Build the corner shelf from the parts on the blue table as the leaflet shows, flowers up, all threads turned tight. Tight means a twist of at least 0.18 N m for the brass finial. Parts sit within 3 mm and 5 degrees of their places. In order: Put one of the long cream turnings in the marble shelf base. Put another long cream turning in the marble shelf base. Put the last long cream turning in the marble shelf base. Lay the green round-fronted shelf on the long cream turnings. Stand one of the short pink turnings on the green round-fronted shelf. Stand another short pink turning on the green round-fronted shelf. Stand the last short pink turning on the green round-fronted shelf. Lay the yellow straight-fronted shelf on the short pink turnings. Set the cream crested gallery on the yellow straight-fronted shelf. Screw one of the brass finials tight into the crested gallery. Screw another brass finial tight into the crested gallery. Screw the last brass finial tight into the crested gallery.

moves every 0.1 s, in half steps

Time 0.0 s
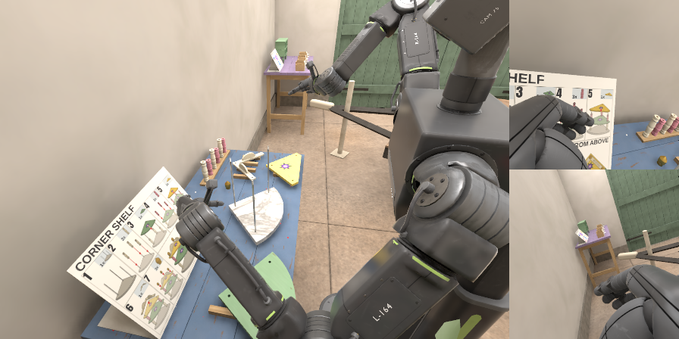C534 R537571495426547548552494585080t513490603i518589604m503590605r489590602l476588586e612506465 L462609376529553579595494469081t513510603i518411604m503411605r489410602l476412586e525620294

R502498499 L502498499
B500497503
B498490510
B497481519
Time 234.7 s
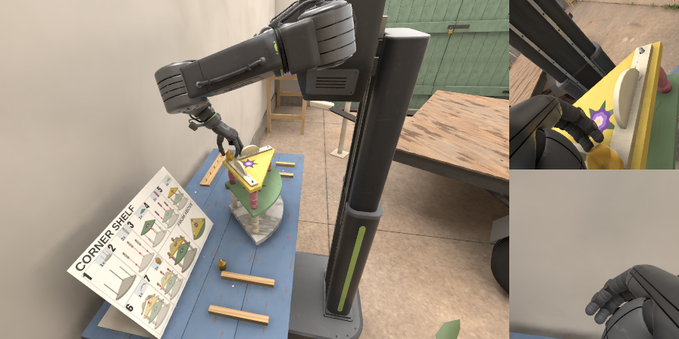C534 R478565541475584452411500546030t513518604i517561605m503560605r490561602l476562592e575492553 L473612445500600500402500518034t513484604i520437605m505438605r492466555l482467550e460538386

L501498497501428502500
L501500497502406499500e501504423
L501498497502392499500
L500498496502388499500
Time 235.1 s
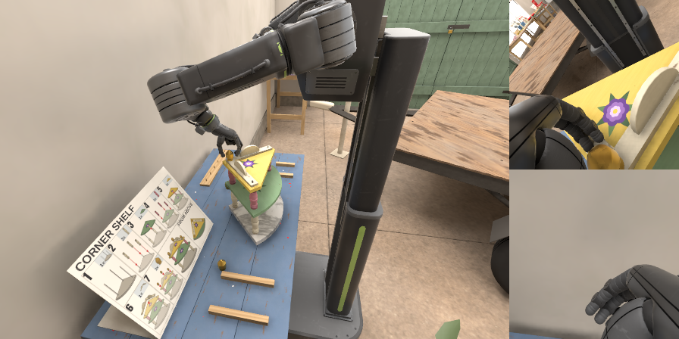C534 R478565541475584452411500546030t513518604i517561605m503560605r490561602l476562592e575492553 L473613445499600499405499470034t513484604i520437605m505438605r492466555l482467550e460539374

L501498497502386499500e507486416
L501498497502386499500
L501498497504386500500
L506498498506400504500e510488447
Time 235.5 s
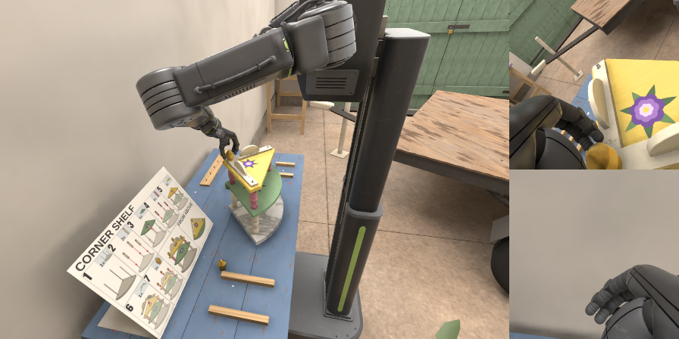C534 R478565541475584452411500546030t513518604i517561605m503560605r490561602l476562592e575493553 L472613444498600498444497417034t513484604i520437605m505438605r492466555l482467550e461535361

L510496498511432513500
L513496500513460523500
L510496498512476532500
L508498499511480536500
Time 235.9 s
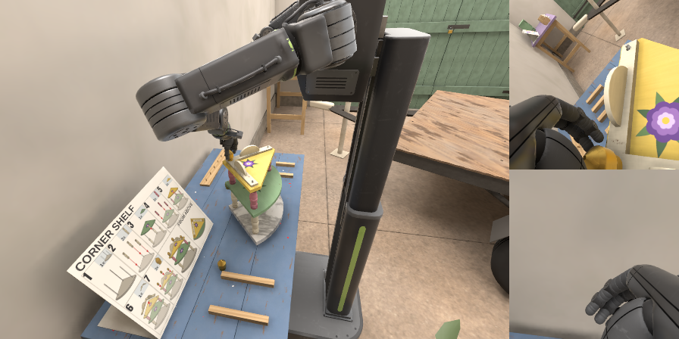C534 R478565541475584452411500546030t513518604i517561605m503560605r490561602l476562592e575493553 L473613445488599502474498403034t513484604i520437605m505438605r492466555l482467550e464539354

L506500498511480541500
L506500498511480541500
L506500498510482539500
L506500498507486531500
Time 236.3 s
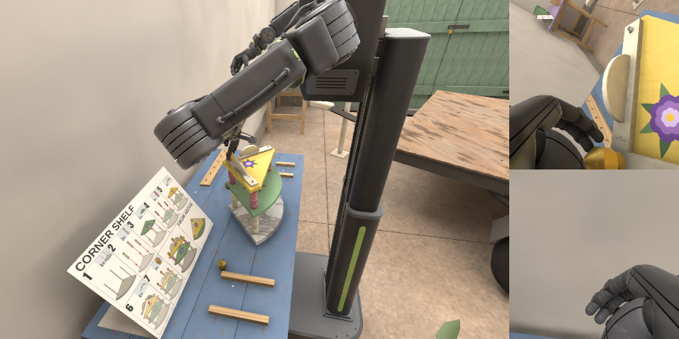C534 R478565541475584452411500546030t513518604i517561605m503560605r490561602l476562592e575493553 L474613445466594505485499401034t513484604i520437605m505438605r492466555l482467550e471550349

hold
L501500497502496510500
hold
Lt500495500i500505500m501504500
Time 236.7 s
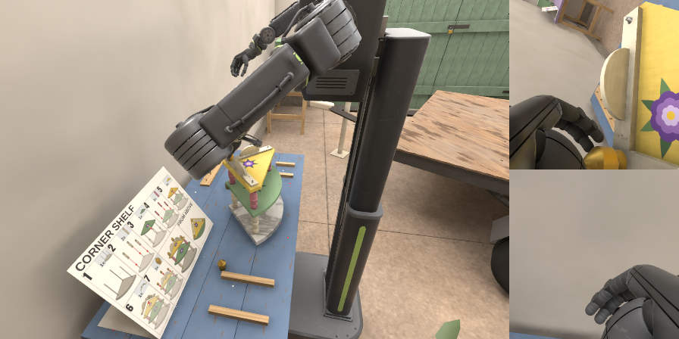C534 R478565541475584452411500546030t513518604i517561605m503560605r490561602l476562592e575493553 L473612445458590505489500401034t513484604i520437605m505438605r492466555l482467550e474554349

hold
Lt500495500i500505500m500504500
Lt500499500i500505500m500504500
Lt500501500i500505500m500504500
